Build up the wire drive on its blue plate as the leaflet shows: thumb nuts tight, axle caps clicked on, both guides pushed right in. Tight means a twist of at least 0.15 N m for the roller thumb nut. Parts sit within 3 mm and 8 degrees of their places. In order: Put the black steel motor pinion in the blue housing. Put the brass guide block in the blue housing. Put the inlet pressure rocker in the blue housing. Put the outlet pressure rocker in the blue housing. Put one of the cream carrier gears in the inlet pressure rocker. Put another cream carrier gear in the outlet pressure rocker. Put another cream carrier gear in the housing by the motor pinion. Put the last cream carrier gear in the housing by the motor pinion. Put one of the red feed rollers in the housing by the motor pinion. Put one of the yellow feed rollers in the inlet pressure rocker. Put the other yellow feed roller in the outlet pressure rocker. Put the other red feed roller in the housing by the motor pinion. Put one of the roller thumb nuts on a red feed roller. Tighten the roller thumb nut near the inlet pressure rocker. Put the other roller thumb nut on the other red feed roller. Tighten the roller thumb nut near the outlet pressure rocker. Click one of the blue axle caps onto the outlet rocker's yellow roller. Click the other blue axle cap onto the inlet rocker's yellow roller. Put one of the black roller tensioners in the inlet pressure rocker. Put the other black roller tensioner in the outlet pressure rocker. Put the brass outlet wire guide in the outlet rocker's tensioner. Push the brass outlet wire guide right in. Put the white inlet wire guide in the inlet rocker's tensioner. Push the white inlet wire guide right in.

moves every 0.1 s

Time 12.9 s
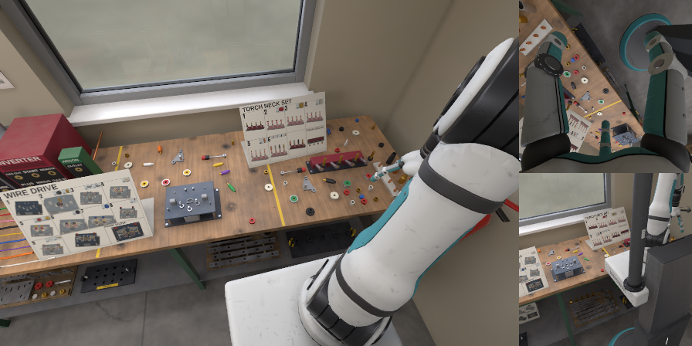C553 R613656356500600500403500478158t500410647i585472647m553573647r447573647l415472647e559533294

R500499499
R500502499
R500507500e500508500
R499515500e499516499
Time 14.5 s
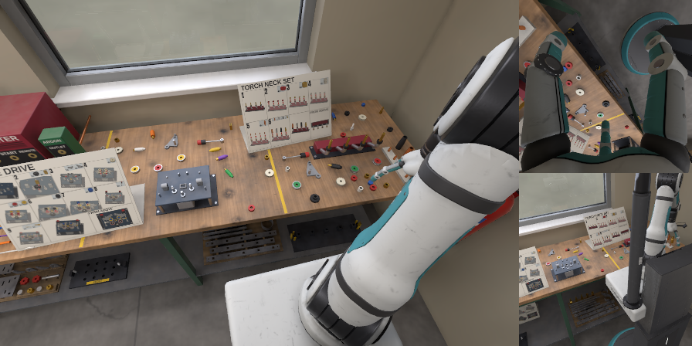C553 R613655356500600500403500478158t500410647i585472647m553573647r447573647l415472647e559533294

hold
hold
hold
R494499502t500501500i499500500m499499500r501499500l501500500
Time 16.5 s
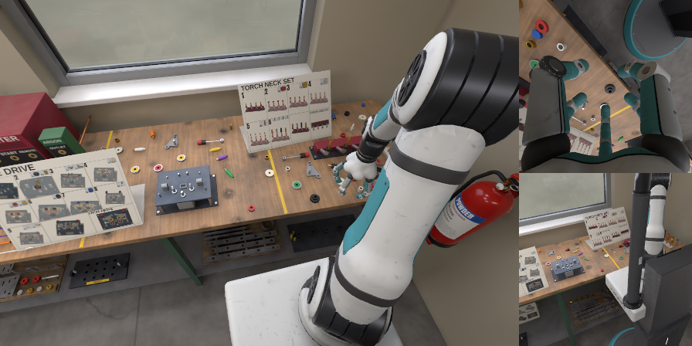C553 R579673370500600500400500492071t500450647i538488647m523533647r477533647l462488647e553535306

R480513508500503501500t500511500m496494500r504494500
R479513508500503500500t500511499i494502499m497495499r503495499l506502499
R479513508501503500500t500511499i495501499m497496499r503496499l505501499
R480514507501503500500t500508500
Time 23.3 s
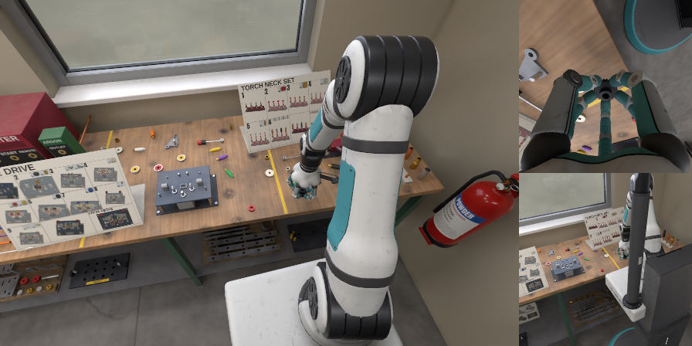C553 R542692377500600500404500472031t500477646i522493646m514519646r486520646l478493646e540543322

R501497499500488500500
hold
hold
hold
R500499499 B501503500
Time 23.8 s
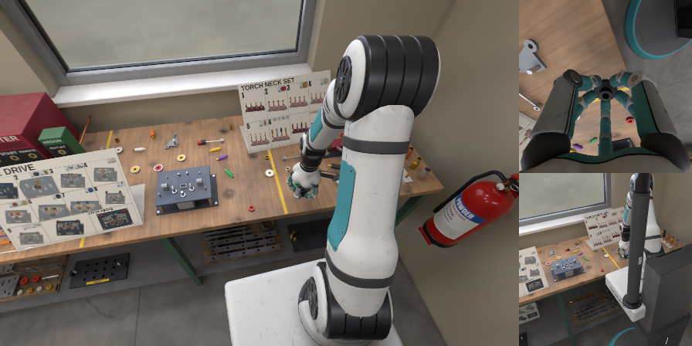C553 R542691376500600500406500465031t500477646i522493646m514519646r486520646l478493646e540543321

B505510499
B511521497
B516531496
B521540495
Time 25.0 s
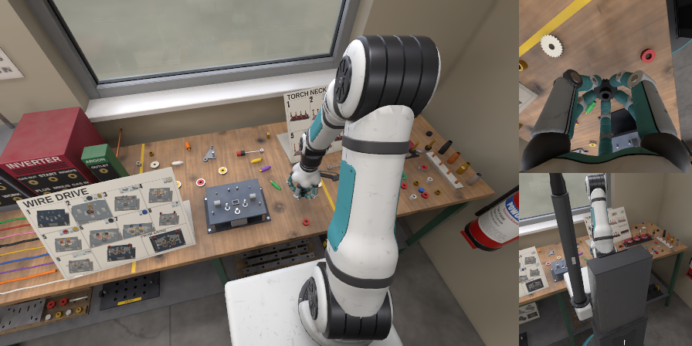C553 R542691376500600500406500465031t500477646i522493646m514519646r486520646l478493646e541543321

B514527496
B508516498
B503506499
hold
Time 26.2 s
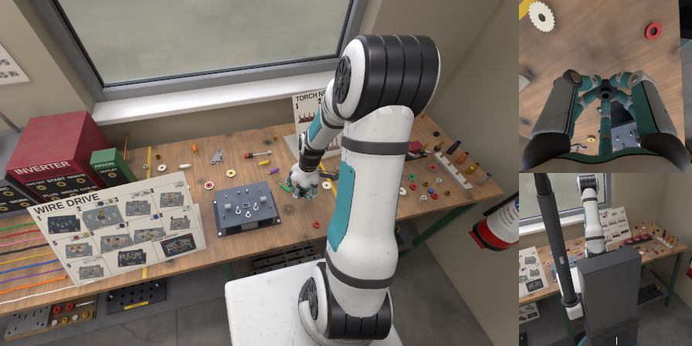C553 R540690375500600500407500463031t500477646i522493646m514519646r486520646l478493646e539542320

R475479487500487500500
R469476483500484500500
R465475481500483500500
R463476481500483501500
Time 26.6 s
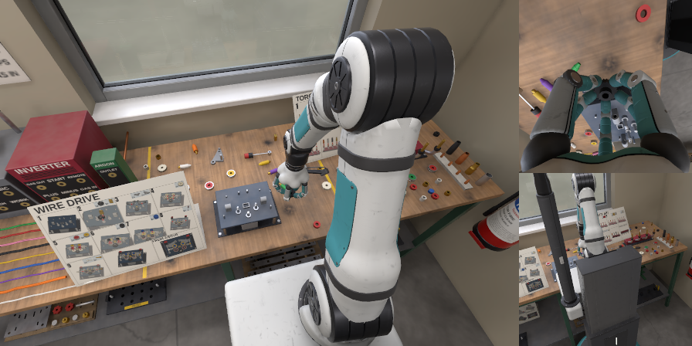C553 R527681369501600501418501443031t500477646i522493646m514519646r486520646l478493646e534536309

R462480480500482501500
R461484480500482501500
R459489478499482500500t500513493i482503491m490487492r511485491l516506491
R458494479499482500500
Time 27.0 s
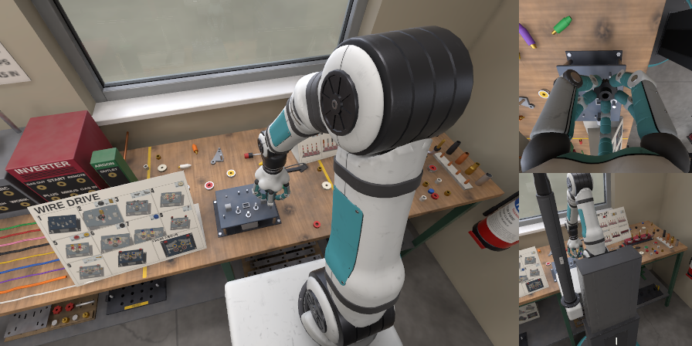C553 R509674361501600501436501423031t500477646i522493646m514519646r486520646l478493646e530532299

R460501479499483501500
R464507481499484501500
R476513486500487501500
R487515493500491501500
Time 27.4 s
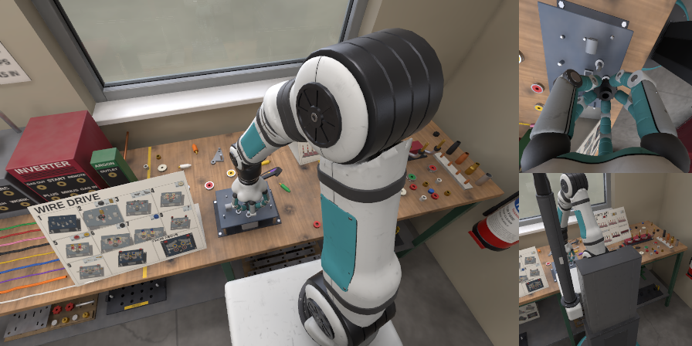C553 R493677353501600500457501410031t500477646i522492646m514519646r486520646l478493646e524533299

R496510497
R500503499500499501500
hold
hold
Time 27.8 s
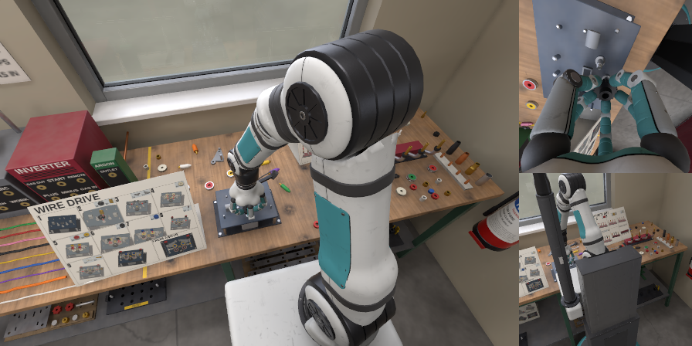C553 R492679352500600500460500408031t500477646i522492646m514519646r486520646l478493646e522534301

hold
R501500499
R501502499
R501503498
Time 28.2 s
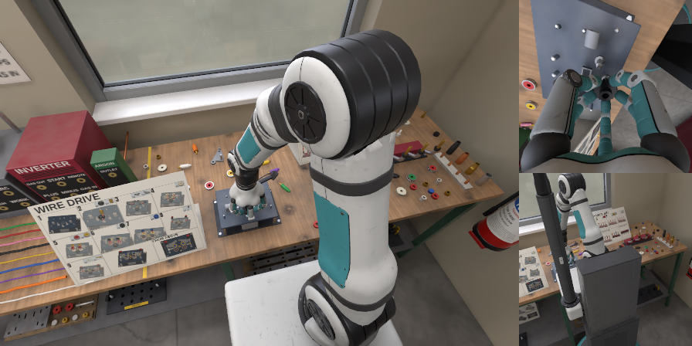C553 R492680352500600500460500408031t500477646i522492646m514519646r486520646l478493646e522534301

R501503499
R501503499500499500500
R501503499
R501503498
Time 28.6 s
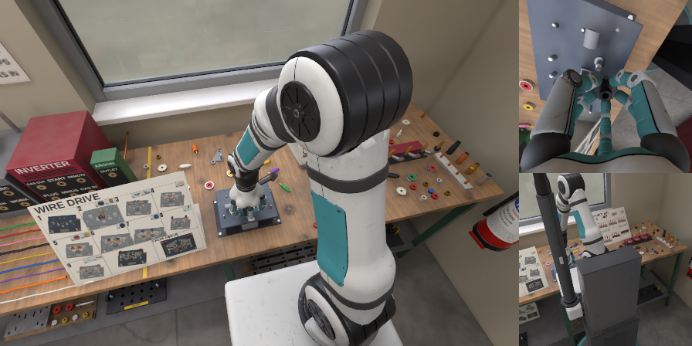C553 R492682352500600500461500408031t500477646i522492646m514519646r486520646l478493646e521535303

R502503499
R502504499i482504490m489488492r510484490l517504491
R501504499
R501504499
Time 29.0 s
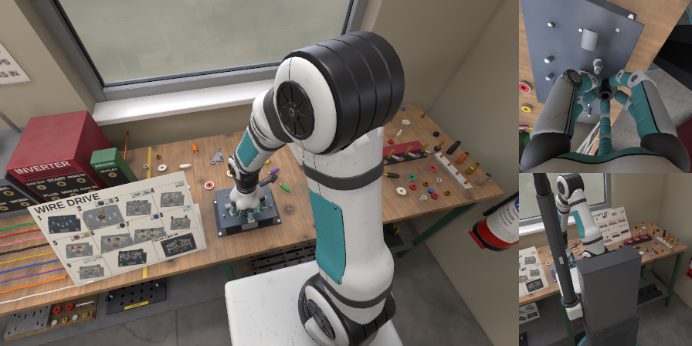C553 R492684352500600500461500408031t500477646i522493646m514519646r486519646l478492646e520536304

R501504499t500510496i487503494m492490495r508488494l513504494
Rt500503498i495501498m497497498r503496498l504502498
Rt500499500i500499500m501500500r500501500l500501500
Ri501500500l499500500
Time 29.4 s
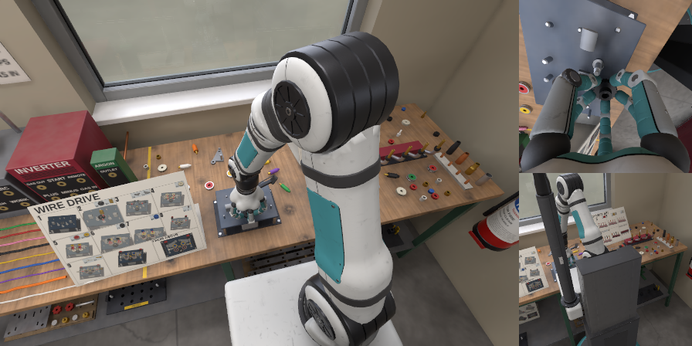C553 R492685352500600500461500408034t500475647i524492646m515520646r485521647l477492647e520536305

Ri501500500m500501500
Rt500500499m500501499r500500499l500500499
Rt500497499i502499499m501502499r498502499l498499499
hold
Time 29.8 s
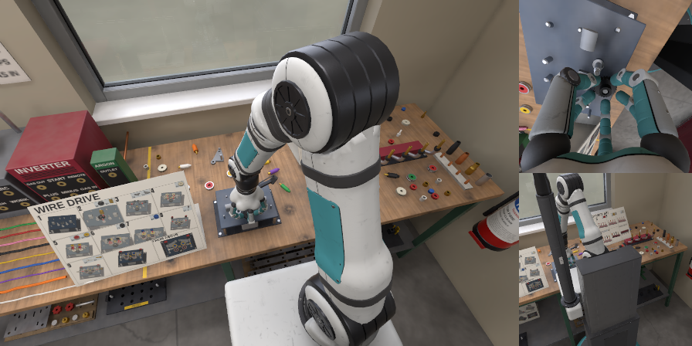C553 R492685352500600500461500408037t500473646i525492646m515522646r484522646l475492646e520536305

Rt500497500i502499500m501501500r499502500l497499500
Rt500499501m501501501
Ri501500501m501501501r500501501
hold
Ri501500500
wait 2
R501487500
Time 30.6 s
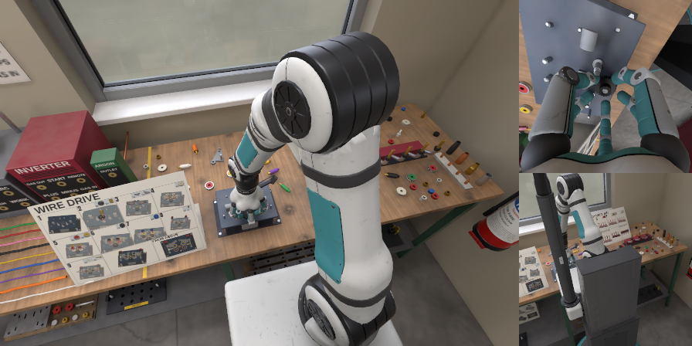C553 R492685352500600500461500408041t500471647i527491646m517523646r483524647l473491646e520536305

R502474502t500502500i499500500m499499500r501498500
R504469514t500505500i496501500m497496500r503496500l503502500
R505471529t500505500r503496500
R506478541501500500500i496501500r502496500l504501501
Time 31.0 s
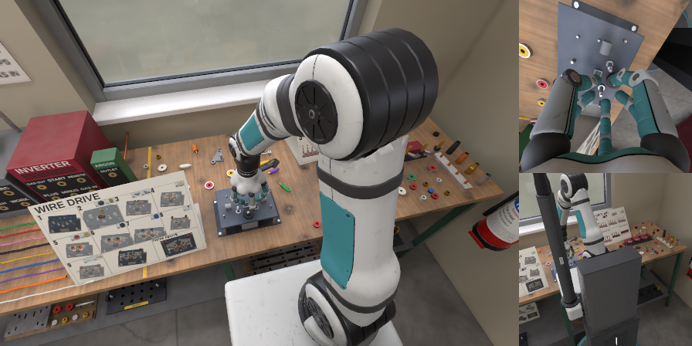C553 R493672361500600501461501408033t500476647i524492646m514520647r486520647l475492646e524533300

R507484548i499500500r501498499l501500500
R508488550501500499500t500505498i494502498m496495498r504494497l505501498
R508489550t500501500i498501500m500499500r501500500l502501500
R508490549502500500500t500499501
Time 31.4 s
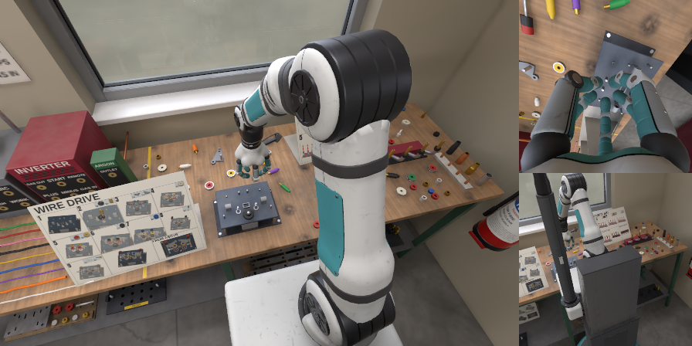C553 R496667383501600502461502408026t500479646i521493646m512517646r488517646l478493646e524537309

R508490549t500498501
R508490549502500500500
R508490549502500499500r499500500
R508490549
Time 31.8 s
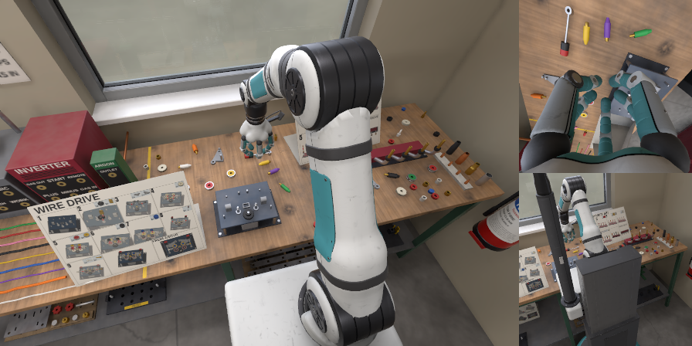C553 R499663405501600503461504408029t500477647i521493646m513518646r487519647l478493647e524543320

R508489549502500500500
R508489549502500500500
R508490549502500500500
R509492549
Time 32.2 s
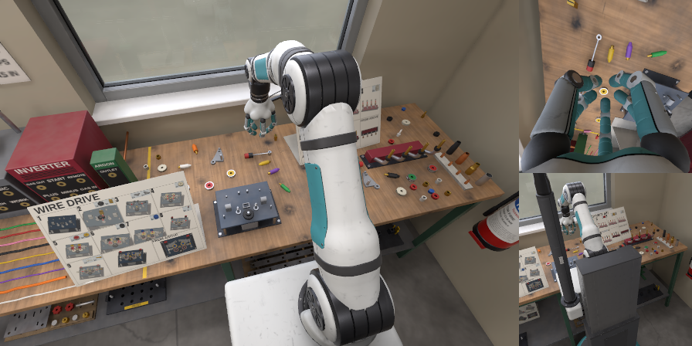C553 R503659428501600505461505408029t500477647i521493646m514518646r486518646l478493647e524553332

R509494549502500500500
R511501549
R514509547502500499500
R517520541
